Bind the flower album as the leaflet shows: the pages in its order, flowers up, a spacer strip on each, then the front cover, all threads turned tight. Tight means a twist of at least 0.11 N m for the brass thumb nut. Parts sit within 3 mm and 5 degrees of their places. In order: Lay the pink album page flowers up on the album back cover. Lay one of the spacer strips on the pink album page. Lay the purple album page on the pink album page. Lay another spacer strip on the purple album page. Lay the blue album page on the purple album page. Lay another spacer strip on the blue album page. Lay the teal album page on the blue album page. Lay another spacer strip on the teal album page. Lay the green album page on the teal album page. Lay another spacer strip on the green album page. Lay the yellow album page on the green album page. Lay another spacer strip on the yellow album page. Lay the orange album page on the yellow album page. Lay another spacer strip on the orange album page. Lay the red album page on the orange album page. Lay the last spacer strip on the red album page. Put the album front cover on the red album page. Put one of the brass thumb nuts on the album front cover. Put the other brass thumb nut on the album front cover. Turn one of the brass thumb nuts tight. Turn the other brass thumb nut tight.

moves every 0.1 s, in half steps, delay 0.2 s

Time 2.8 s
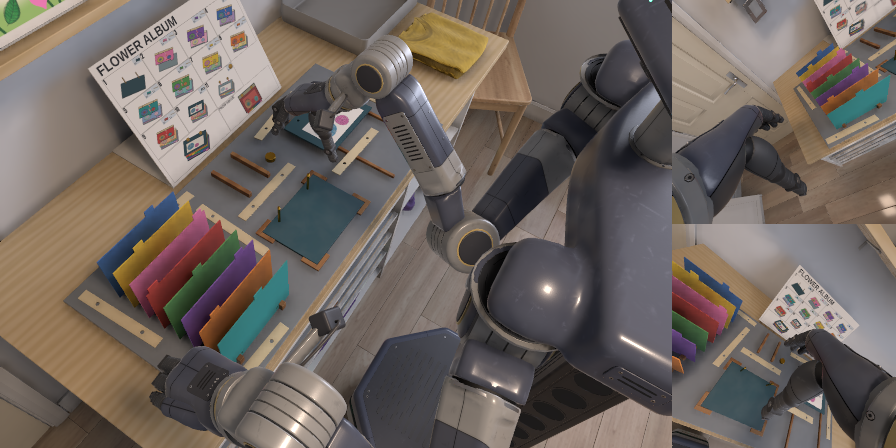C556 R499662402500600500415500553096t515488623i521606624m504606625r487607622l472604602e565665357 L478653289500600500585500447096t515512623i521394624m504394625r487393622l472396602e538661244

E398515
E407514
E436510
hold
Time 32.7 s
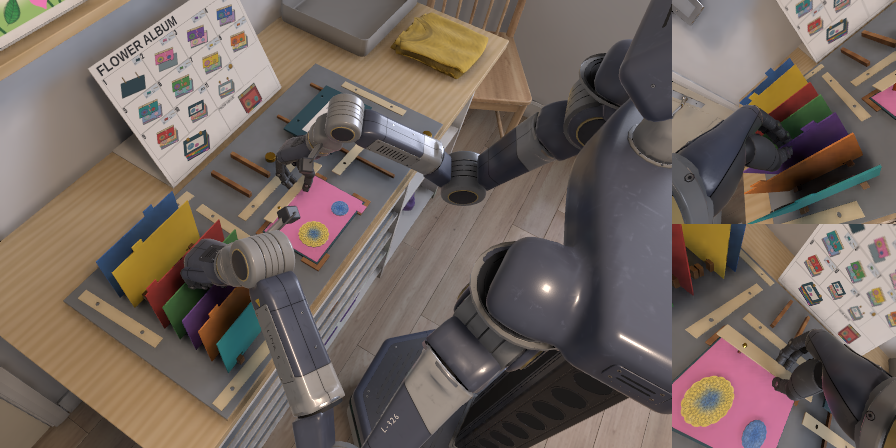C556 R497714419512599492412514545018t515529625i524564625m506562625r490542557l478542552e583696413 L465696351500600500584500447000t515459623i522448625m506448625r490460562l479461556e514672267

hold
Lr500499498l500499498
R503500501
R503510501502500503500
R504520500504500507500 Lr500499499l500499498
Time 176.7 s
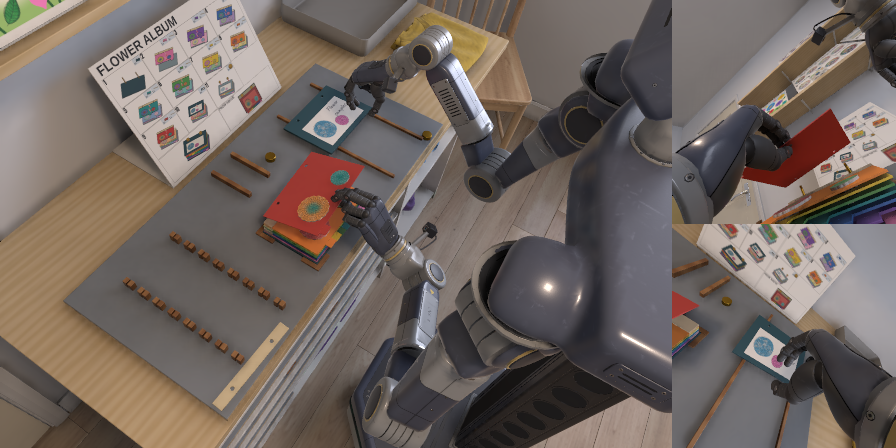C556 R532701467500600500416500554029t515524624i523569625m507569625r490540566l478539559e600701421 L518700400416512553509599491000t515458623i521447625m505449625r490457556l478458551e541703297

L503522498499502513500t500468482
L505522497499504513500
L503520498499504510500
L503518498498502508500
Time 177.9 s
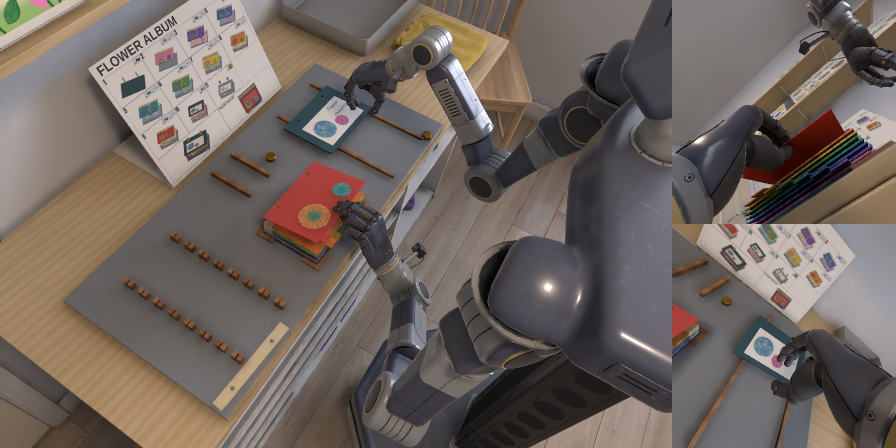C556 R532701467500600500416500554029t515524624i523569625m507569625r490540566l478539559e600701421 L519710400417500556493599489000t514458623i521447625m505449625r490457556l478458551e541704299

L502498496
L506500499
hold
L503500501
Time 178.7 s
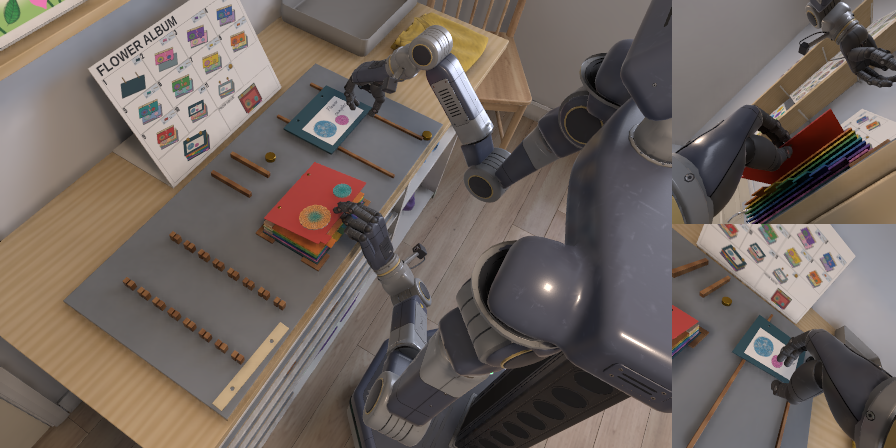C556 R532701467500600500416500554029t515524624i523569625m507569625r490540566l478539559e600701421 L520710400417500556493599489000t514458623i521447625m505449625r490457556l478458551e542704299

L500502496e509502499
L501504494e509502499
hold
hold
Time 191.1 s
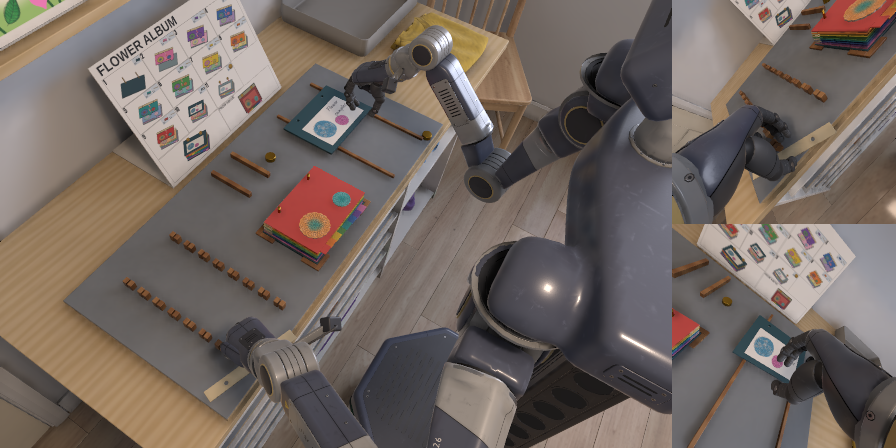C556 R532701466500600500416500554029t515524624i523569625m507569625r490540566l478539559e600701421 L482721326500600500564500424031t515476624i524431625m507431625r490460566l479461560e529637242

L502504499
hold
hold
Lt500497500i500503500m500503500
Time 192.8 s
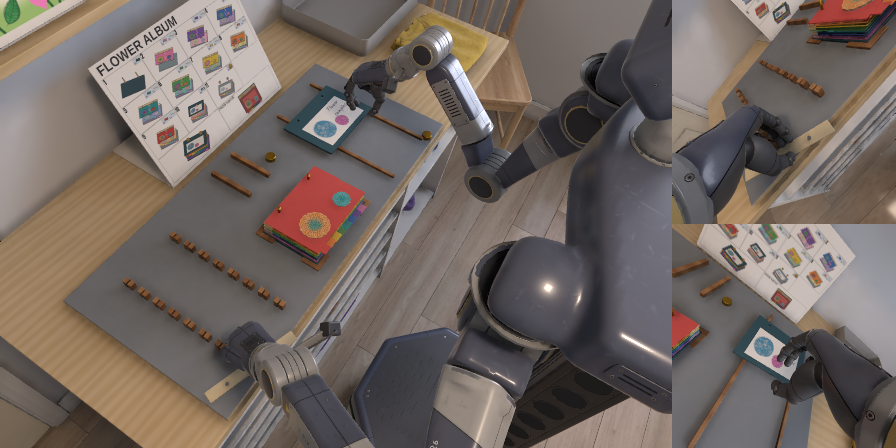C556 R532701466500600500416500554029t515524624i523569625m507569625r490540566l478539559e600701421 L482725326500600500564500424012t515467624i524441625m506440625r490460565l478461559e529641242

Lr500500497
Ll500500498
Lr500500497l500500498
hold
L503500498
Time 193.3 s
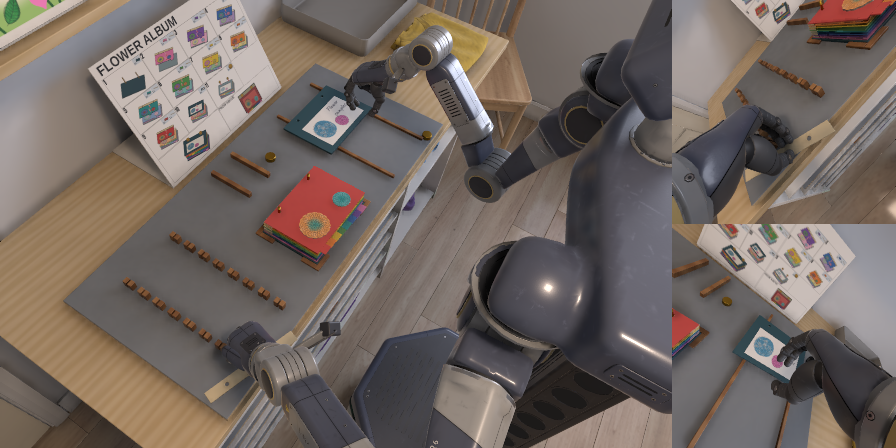C556 R532701466500600500416500554029t515524624i523569625m507569625r490540566l478539559e600701421 L482725326500600500564500423008t515465623i524443625m506441625r490460561l479460555e529640242

L502498499r500499499l500499498
L502496499
hold
L503496501r500499499
L503494501
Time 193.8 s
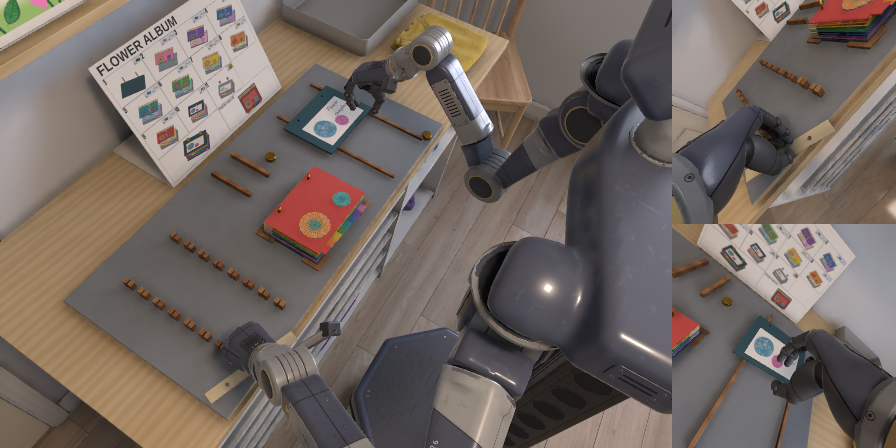C556 R532701466500600500416500554029t515524624i523569625m507569625r490540566l478539559e600701421 L482725326500600500564500424008t516465623i523443624m506441625r490459559l478459552e529640242

Lr500499499
hold
hold
L503484501
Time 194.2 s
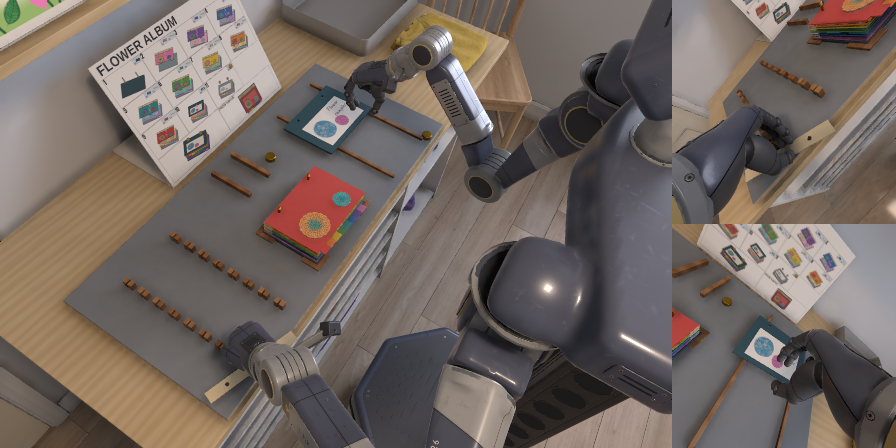C556 R532701466500600500416500554029t515524624i523569625m507569625r490540566l478539559e600701421 L483724326500600500564500424008t516465623i523443624m506441625r490458558l478459552e529640242

L502468503e493468500
L503456517499498498500
L507450533
L510448557499496498500
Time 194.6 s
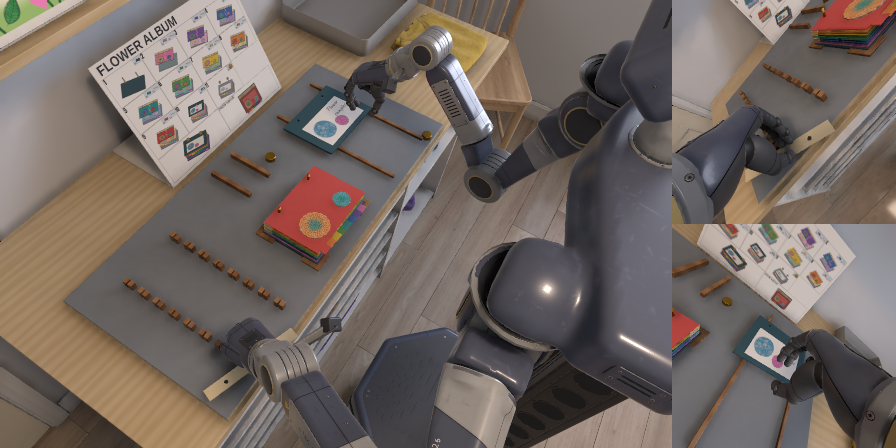C556 R532701466500600500416500554029t515524624i523569625m507569625r490540566l478539559e600702421 L483720327500600500565500424008t516465623i523443624m506441625r490458557l478459552e529636242

L514450579498492497500
L514456590495490496500
L513462593495490496500e414512573
L515472596496492498500e413508587
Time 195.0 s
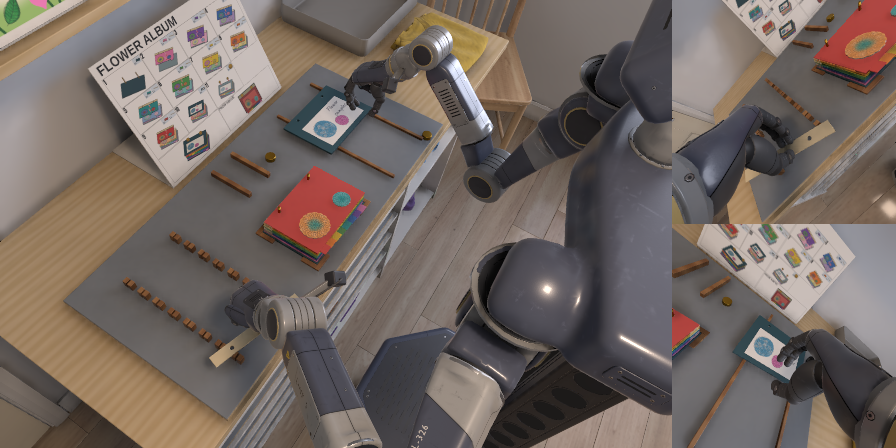C556 R532701466500600500416500554029t515524624i523569625m507569625r490540566l478539559e600702421 L485709341502600498568497427008t516465623i523443624m506441625r490458557l478459552e521636246

L517482598496492498500e419518598
L515492599498490497500e428518611
L515496599498490497500e439516614
L516498601496490498500e449512622
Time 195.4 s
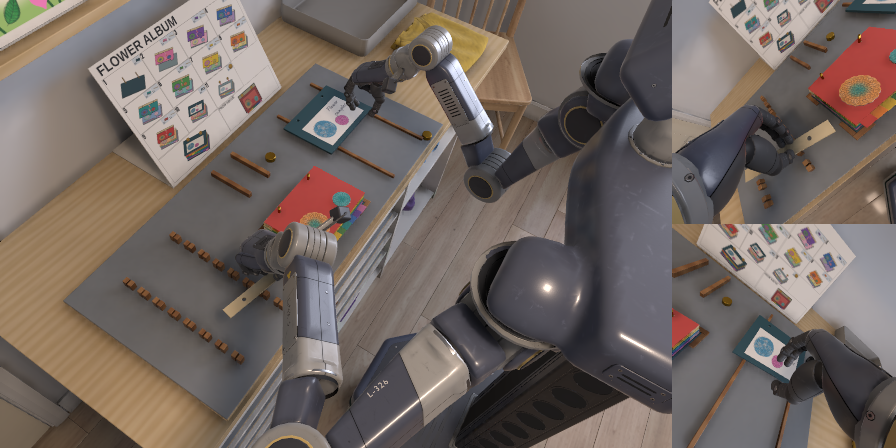C556 R532701466500600500416500554029t515524624i523569625m507569625r490540566l478539559e600701421 L487703362506600496573493432008t516465623i523443624m506441625r490458557l478459552e502640265

L516500601496490498500e460508621
L516500601498492497500e474508617
L517502598497492495500e486506617
L517506598496490498500e495504616
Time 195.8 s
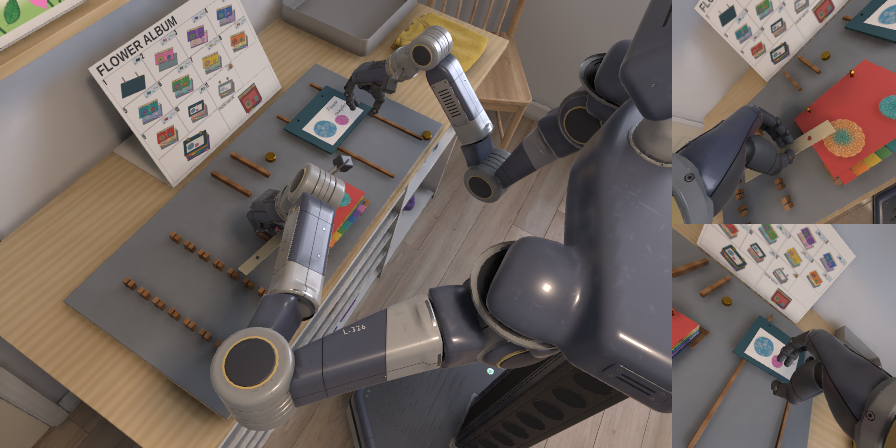C556 R532701466500600500416500554029t515524624i523569625m507569625r490540566l478539559e600702421 L490704385509599493578489438008t516465623i523443624m506441625r490458557l478459552e491642291

L515508596496490498500e505506614
L514508590498492497500e513508600
L512508580499494498500e518508585
L508506559499494498500e517504565
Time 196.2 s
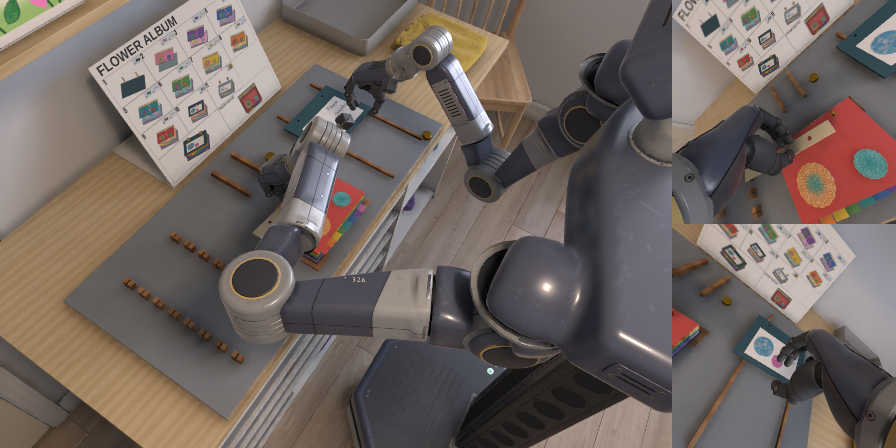C556 R532701466500600500416500554029t515524624i523569625m507569625r490540566l478539559e600702421 L493705407513599491581484444008t516465623i523443624m506441625r490458557l478459552e489643317

L506502536e512498542
L502500515e505500516
L501500502
hold
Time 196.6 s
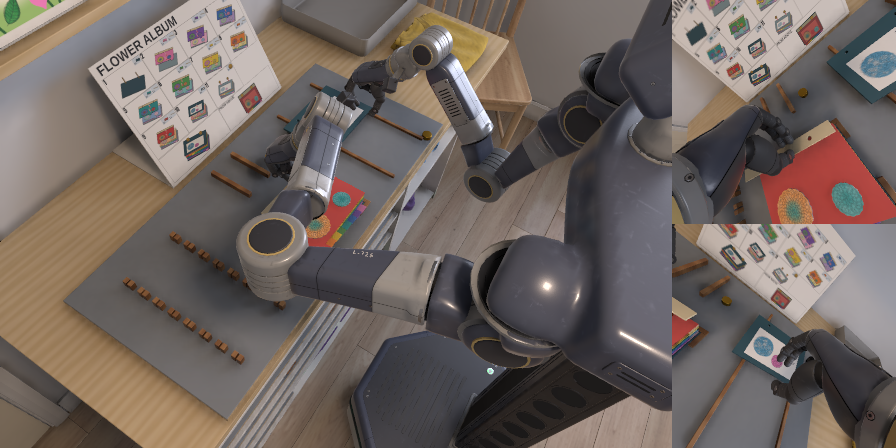C556 R532701467500600500416500554029t515524624i523569625m507569625r490540566l478539559e600702421 L495706419515598490583482447008t516465623i523443624m506441625r490458557l478459552e493644332

hold
hold
L501498497500498500500
L501502497
L503506498503500501500
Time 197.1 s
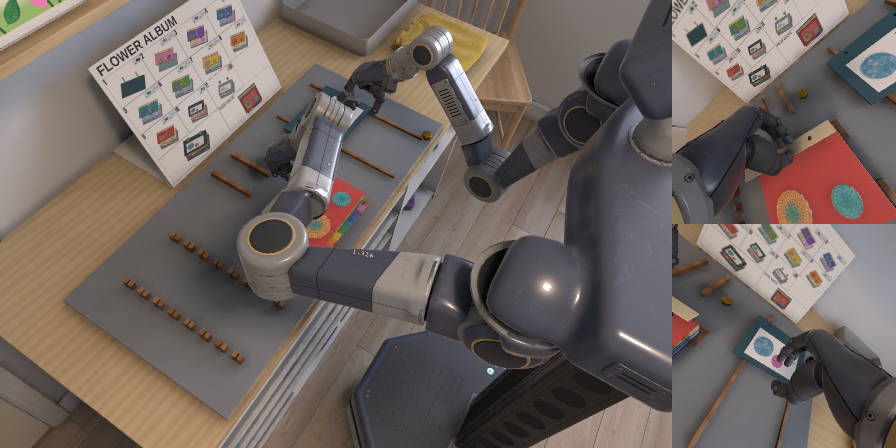C556 R532701467500600500416500554029t515524624i523569625m507569625r490540566l478539559e600702421 L495706419514598491583483447008t516465623i523443624m506441625r490458557l478459552e493644332

L503512498506500501500
L502512496
L501510497503498501500
L502508499
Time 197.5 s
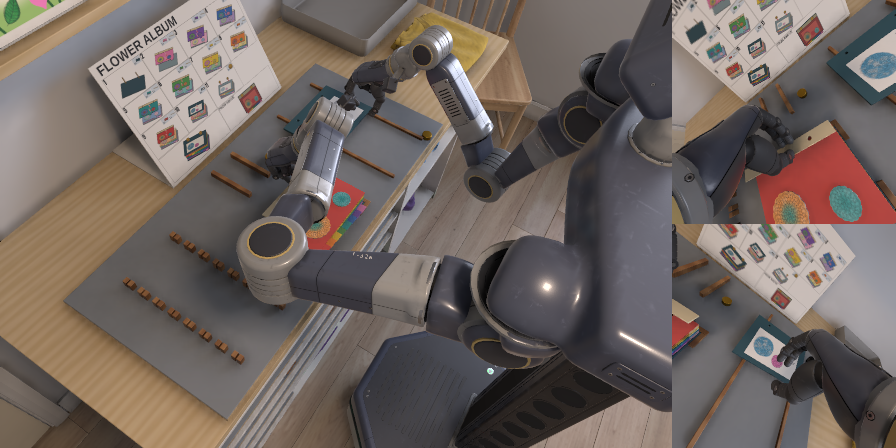C556 R532701467500600500416500554029t515524624i523569625m507569625r490540566l478539559e600702421 L495709419514599493584484447008t516465623i523443624m506441625r490458557l478459552e493645331

L502504499
L501502497
L501502497
L502502496
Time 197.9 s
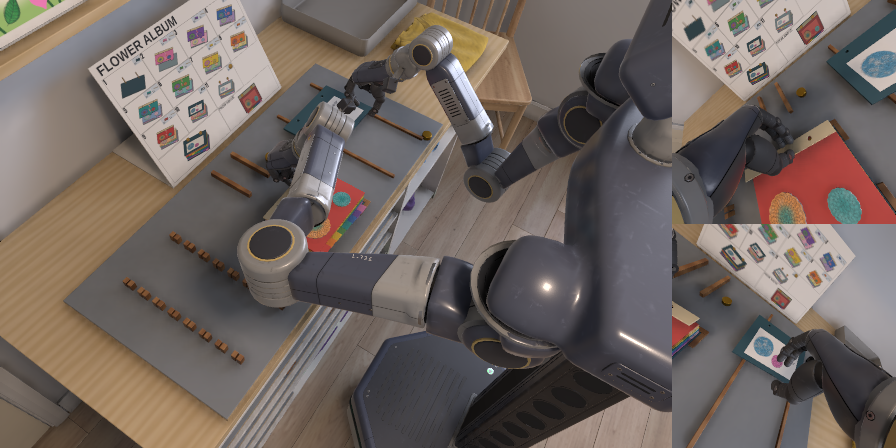C556 R532701467500600500416500554029t515524624i523569625m507569625r490540566l478539559e600702421 L495710419514599494584485448008t516465623i523443624m506441625r490458557l478459552e493647331

hold
L503500498
L503502498
hold
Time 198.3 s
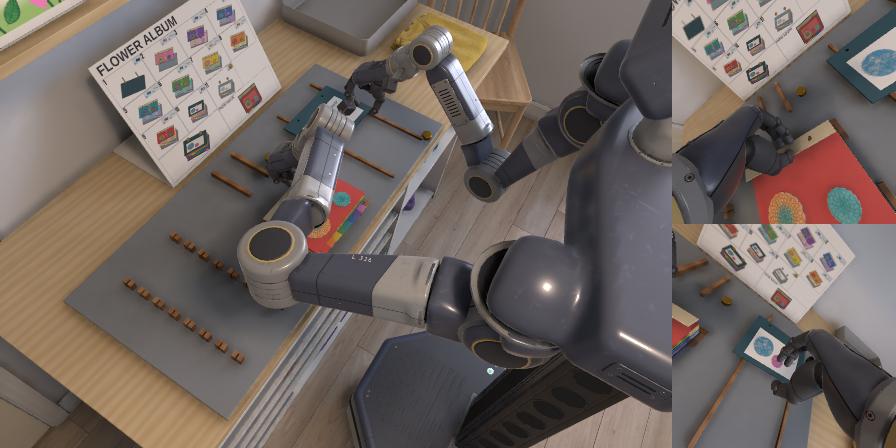C556 R532701466500600500416500554029t515524624i523569625m507569625r490540566l478539559e600702421 L495711419514599494584485448008t516465623i523444624m506441625r490458557l478459552e493647331

L500502500
L500504500
Lm500503499
L501500497
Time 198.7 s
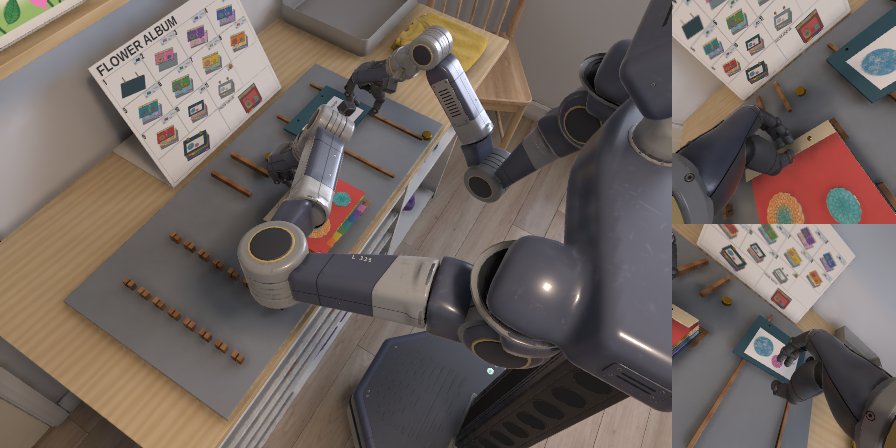C556 R532701466500600500416500554029t515524624i523569625m507569625r490540566l478539559e600702421 L496712419514599494584485448007t516465623i523443624m506441625r490458557l478459552e493647331

hold
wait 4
L501500497
hold
hold
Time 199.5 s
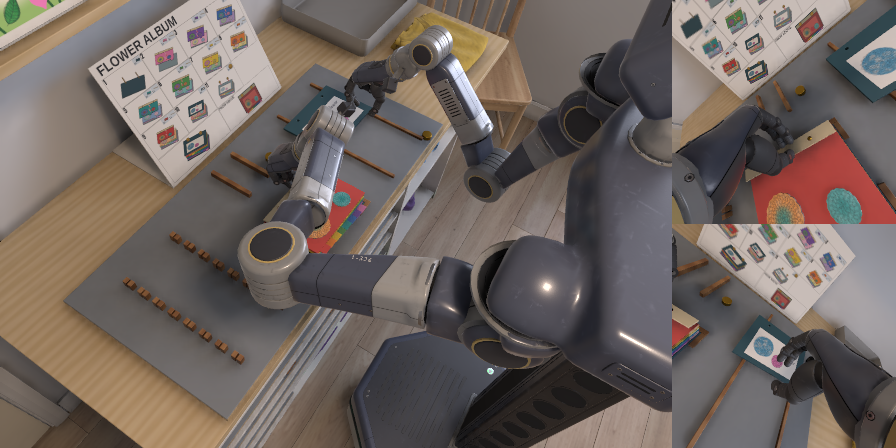C556 R532701467500600500416500554029t515524624i523569625m507569625r490540566l478539559e600702421 L495712419514599494584485448007t516465623i523443624m506441625r490458557l478459552e493648331

hold
R500500512t500492500i500509500m500509500 L502500496502500503500
R500504531498502501500t500485500i500515500m500515500 L502502496505500508500
R500510552497504502500i500513500m500513500 L502504496506500513500
R499512569498506504500 L504504495506500513500
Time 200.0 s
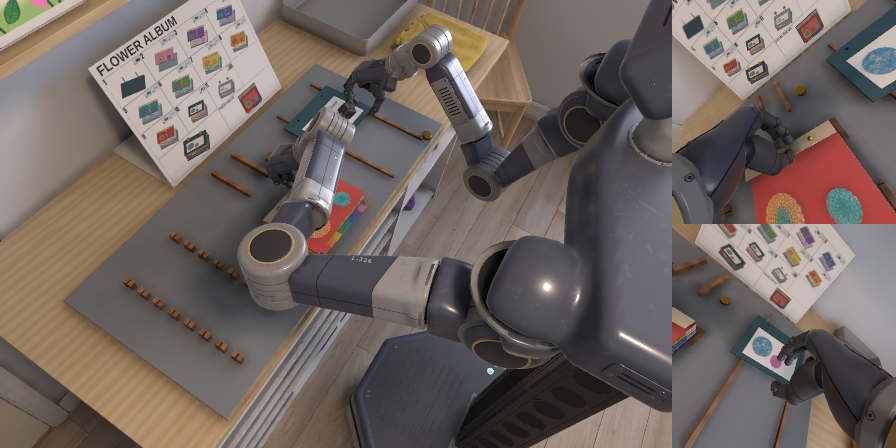C556 R532701469500600500416500554039t515520624i524574625m507574625r490540566l478539559e600701421 L495712419512599495584487448008t516465623i523444624m506441625r490458557l478459552e493648331

R498514584496506505500 L504504495506498510500
R497516594496508505500 L502504496505498508500e500498500
R497516596496508505500 L503502498501500506500t499500500i500497501m500500499r500500502l500500501
R497518594497508507500 Lt499506501i500491501m500494500l500501503
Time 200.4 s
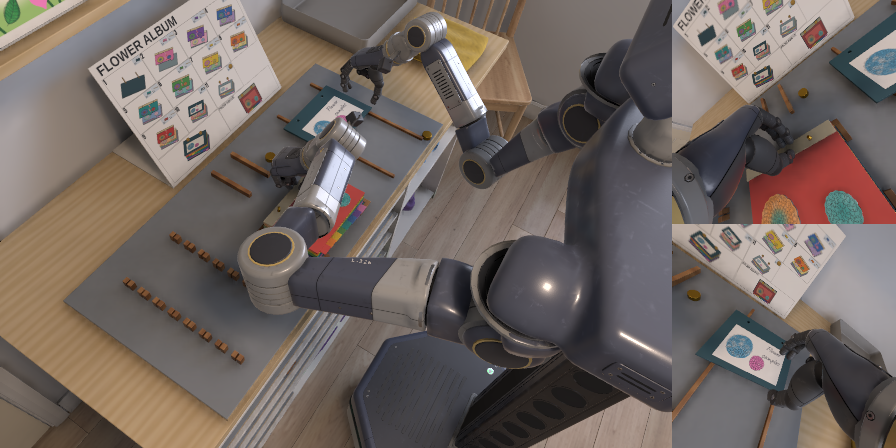C556 R531704485497600496418500557059t515509624i524584625m507584625r490540566l478539559e598698427 L496713418504600499585497448008t516465623i523444624m506441625r490458557l478459552e493649330

R499524581499506506500 Lt499510501i500488501m500490501r500500505l501502507
R498530565498506504500 L501498497t499510501m500491501r500501503
R500532538 Lt500506500r500501502
R500530512 L501496497i500498500m500498500r499500502
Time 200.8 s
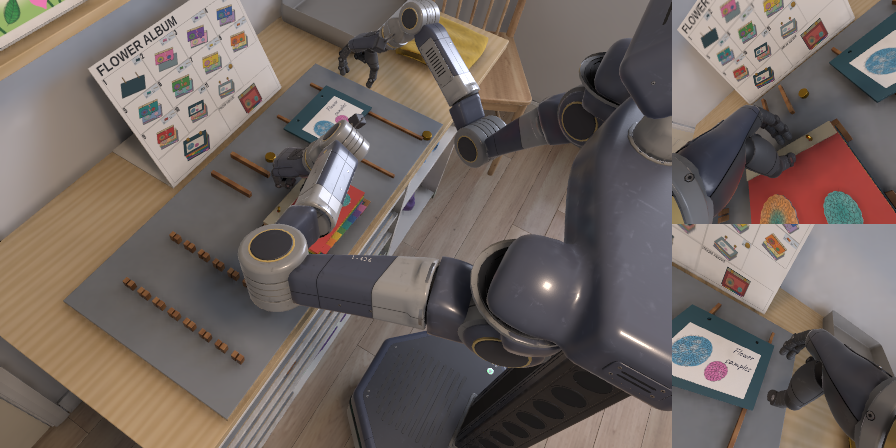C556 R530710505494600493421499561060t515509624i524584625m507584625r490540566l478539559e595692436 L496714418502600500585498448023t515472624i523434625m506434625r490458561l479461557e493648330

R500518500 L501482497t500509500i500491500m500491500r500500502l500500501
L501468502502500499500t500515500i500485500m500485500r500500502
L501458521504498500500r500500502
L503452546508496497500r500501501
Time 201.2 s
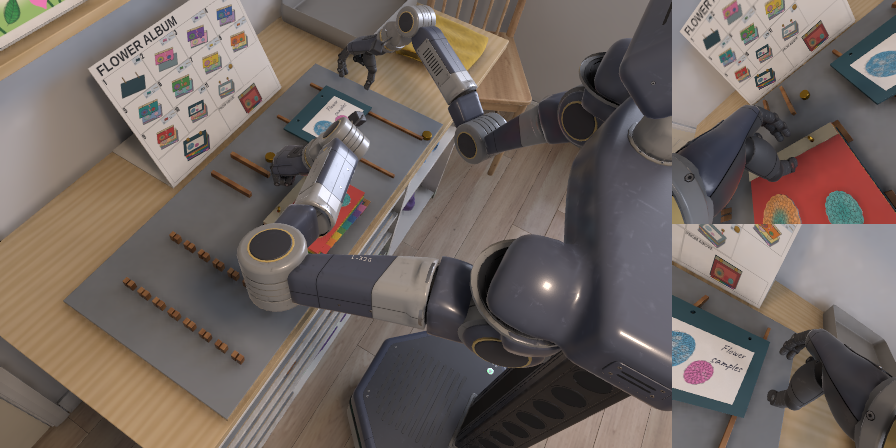C556 R530715509493599493422499563060t515509624i524584625m507584625r490540566l478539559e595691438 L496711419502600500585498448040t515480624i523426626m507426626r490459564l479461560e493648330

L505464572510494496500r500501501e519486557
L507484590513492494500e529496569
L505502596515492493500e537510571
L505518591513492494500e545516571
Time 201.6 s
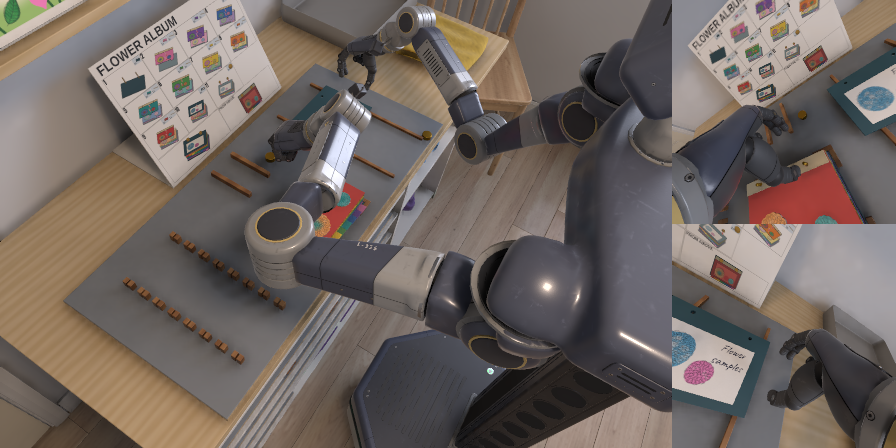C556 R530715509493600493422499563060t515509624i524584625m507584625r490540566l478539559e595692437 L496703431504600506587499451059t515490624i523416626m507416626r490460566l479461560e495645337

L504536578512494497500
L502548560511496498500
L501544539508496497500
L502532522506498499500
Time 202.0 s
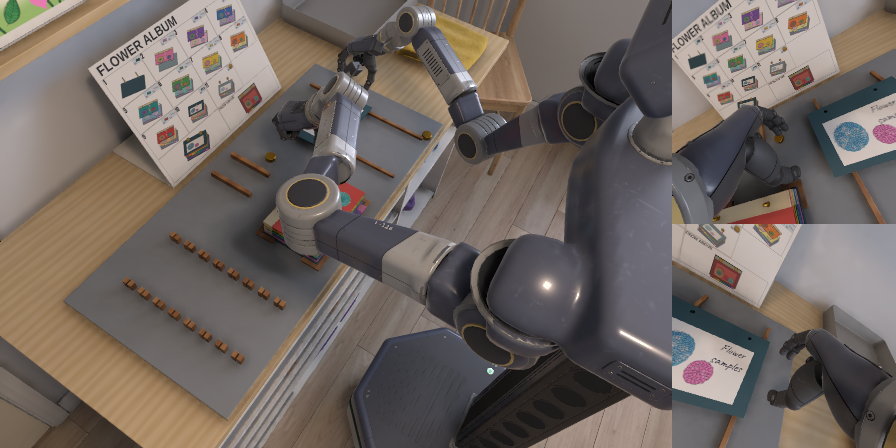C556 R530715509493600493422499563060t515509624i524584625m507584625r490540566l478539559e595692437 L497709451508599515590499456060t515491624i523416626m507416626r490460566l479461560e504648352

L501516509
hold
hold
hold
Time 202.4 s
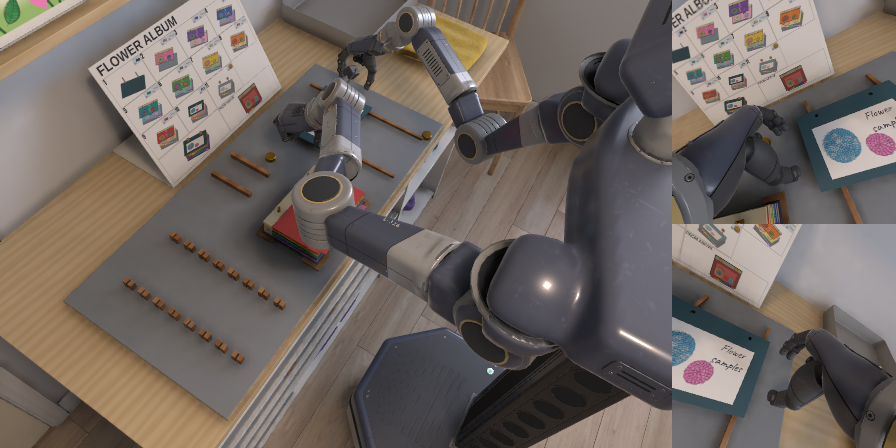C556 R530715509493600493422499563060t515509624i524584625m507584625r490540566l478539559e595692437 L497715456509598518590500457060t515491624i523416626m507416626r490460566l479461560e509652357

hold
R501508497 L501510497
R501520494502500499500 L502524499502500499500
R499532491 L503534501
R496536490 L504538502
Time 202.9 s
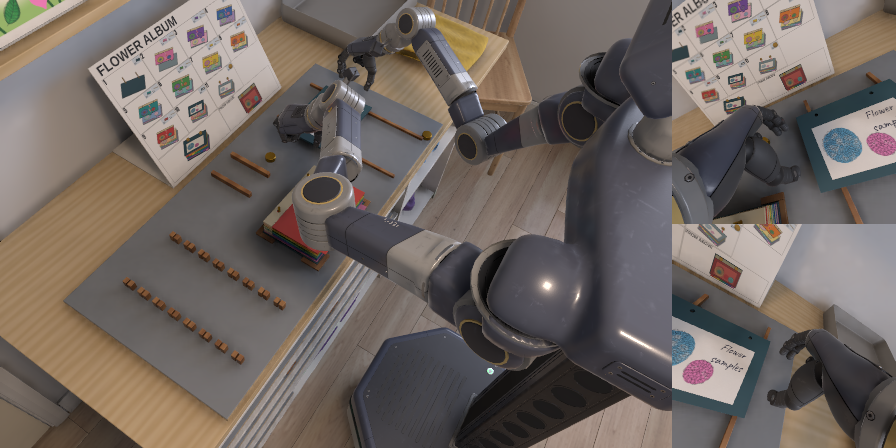C556 R530717509493600493422499563060t515509624i524584625m507584625r490540566l478539559e595692437 L497716456509598518590500457060t515491624i523416626m507416626r490460566l479461560e509652357

R496530490 L506530506
R495520489 L509520506
R494508487 L509508506
R494500487 L509502506m500499500
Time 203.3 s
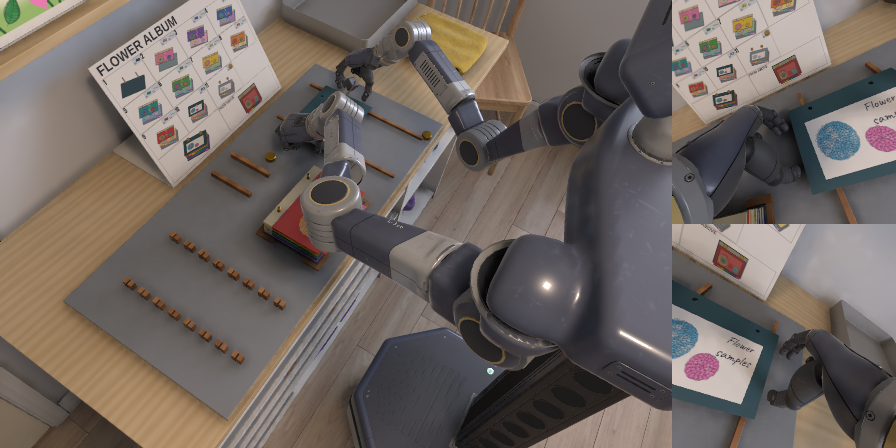C556 R529724507494600493422499562060t515509624i524584625m507584625r490540566l478539559e596694435 L498724458509598518590499457060t515491624i523416626m507416626r490460566l479461560e513656359

R496498490 L508502505
R499498494 L505502504
Rt501500500 L507502503
Lm501498501
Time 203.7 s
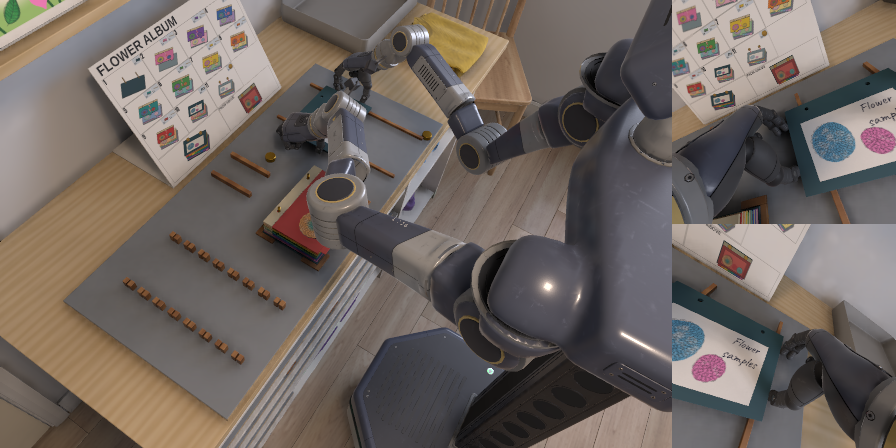C556 R528725505493600494422499563060t514509624i523584625m507584625r490540566l478539559e596695433 L499724459509598518590500457059t514491624i523416626m506417625r490460566l479461560e515657361

R498498497t502500500i501500500
Lt502500501
L506500501t503500501i501499500e502494503
R500488496 L504490500m501498502
R500474496t503499501 L504476500
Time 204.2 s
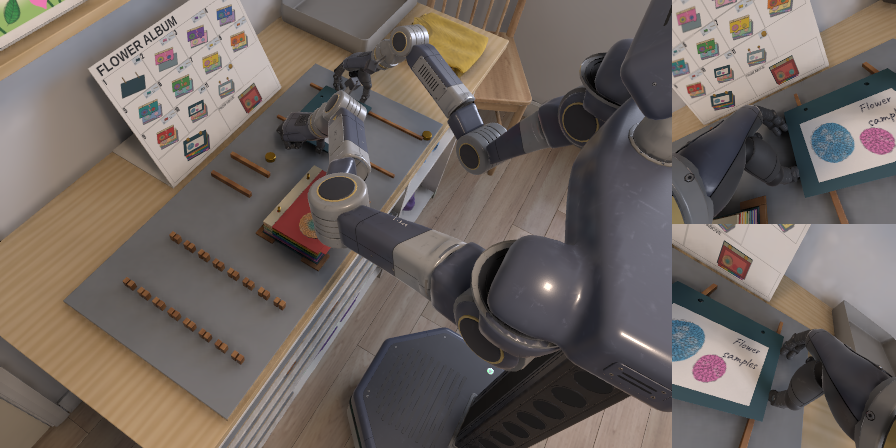C556 R528725505494600494422499563059t514510624i523584625m507584625r490540566l478539559e596695433 L499724460508598518590500457060t513491624i523416626m506416625r490460566l479461560e515657361

R500456496 L504456500t504500500m500499500
R500440493 L505440497m500501499
R498434485 L504434488
R495440470500500500500 L503438475t504501500e470472479
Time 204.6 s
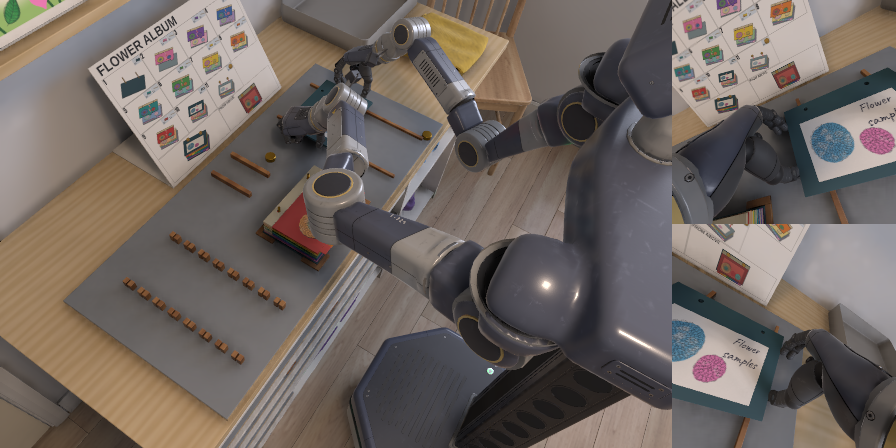C556 R528718505494600494422499563060t514509625i523584625m507584625r490540566l478539559e596694434 L499718460509598518590500457060t514490625i523415626m507414626r490460566l479461560e513654361

R492462441t502504500i500497500m500497500r500500499l501500499 L498460447e455482455
R490484416t501506500i500496500r500500497l501500497 L496484422t504501500e448498436
R489496403 L495496409e450506423
R491498402i500499500r500500497l500500497 L496498406t504501500e456506422
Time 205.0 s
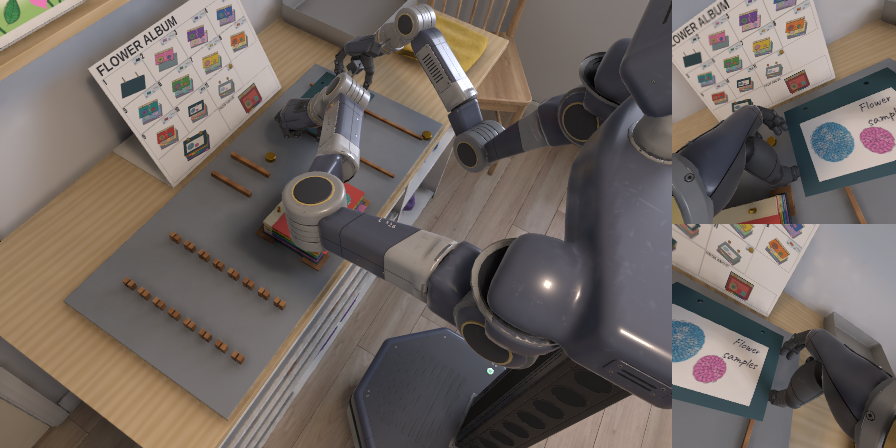C556 R527709497494600494422499563057t514511625i523583625m507583625r490540565l479539559e595694434 L498709451509598519590500457060t514490625i524415626m507415625r490460566l479461560e506649354

R491500402t502501500m500501500r500500497 L496498406e462506420
R489502403t502499500i501500500r500501498l500501498 L495500409i501501499e468506419
R489500403l500501500 L495500409e474504417
R489500403t502498500i501501500m500501500r500501501l500500501 L497500408e479504414
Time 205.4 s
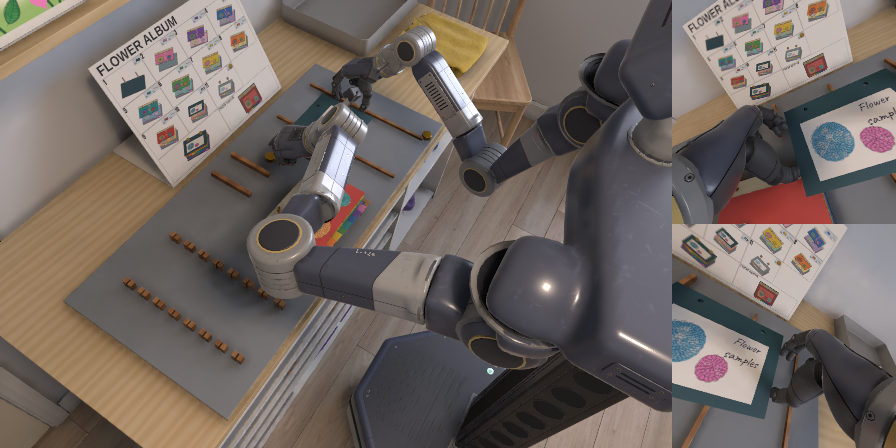C556 R525709477493600494422499563053t513514625i523582625m507582625r490540561l479540555e598700423 L496709431509598519590500457060t515491624i523416625m507415625r490460566l479461560e496650336

R489500403l500499502 L496500406e484502411
R489500403t503498500m500501500r500500502 L495500409e490500412
R490500405 L495498409i501499501e496500411
R490500405t503498500r500499502l501500501 L498500409e502498409
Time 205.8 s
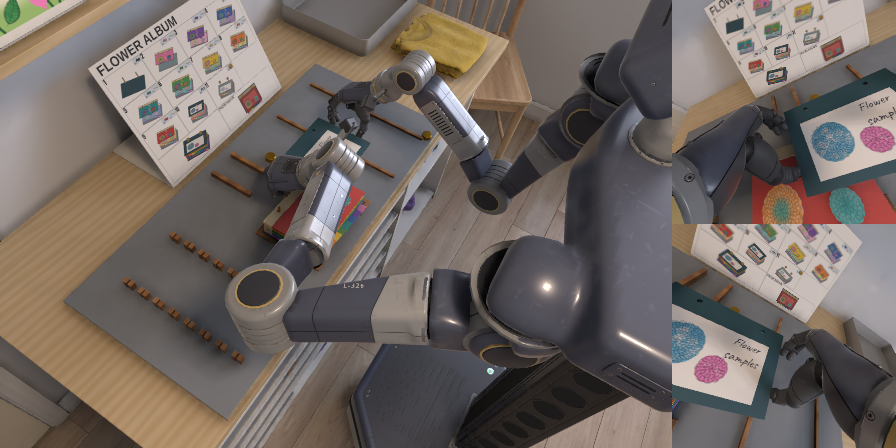C556 R523709456493600494422499563055t512513625i523583625m507583625r490541562l478540556e602704414 L494709411509598519590500457061t515491624i524416625m507415625r490460566l479461560e491651317

R492500408 L496500415e507494413
R493500417l500500501 L497500424i501500500
R493500436 L499498442
R494500457l500500501 L502498461
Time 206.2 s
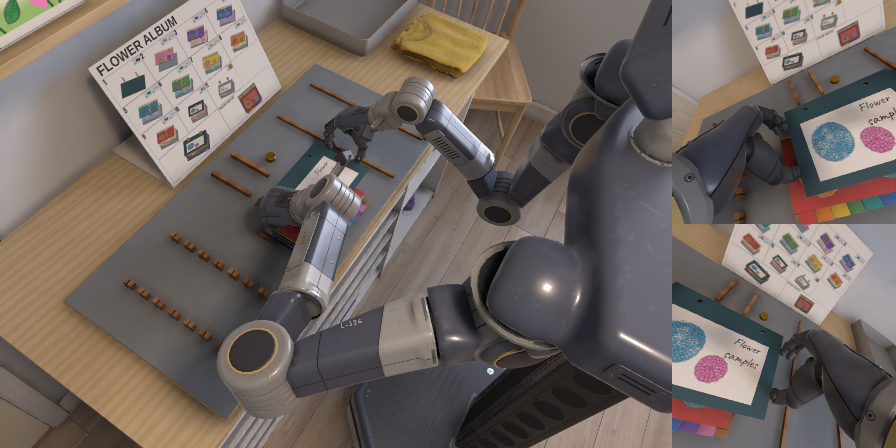C556 R521709437494600494422499563055t513513624i523583625m507583625r490540564l479539557e605705408 L493710391509598519590500457061t515491624i524416626m507415625r490460566l479461560e491651297

R497500476t503498500 L503498482
Rm500501500 L505498497
Lt503500500
Rr500500501
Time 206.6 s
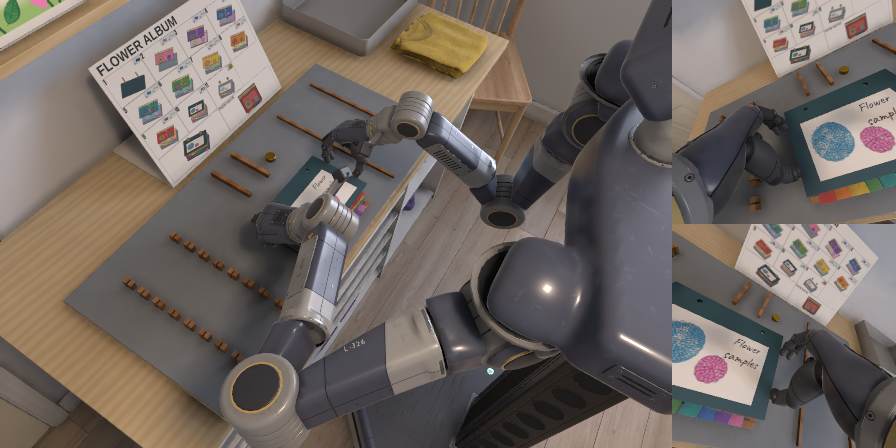C556 R520710430494600494422499563055t513512624i523583625m507583625r490540564l479539558e606706407 L492710384509598519590500457061t515491624i524416625m507415625r490460566l479461560e494650286

hold
R503498493500502500500 L506500501502502499500
R505500492500504500500 L506504501502504499500
R505504492 L507506503502504499500t502500500
R502506496 L505504504
